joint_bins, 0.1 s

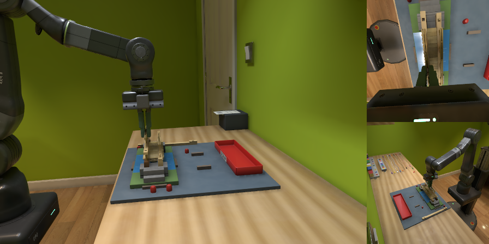R joints -6 20 88 0 72 -84, 494 -21 966, 0 0 -100, 100 0 0, 5. Torso joints 348. Base. Camera 529 -765 1148, 10 97 -21, 99 -11 -4

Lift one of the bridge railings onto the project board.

127 124 133 128 127 129 0 128 128 128 128
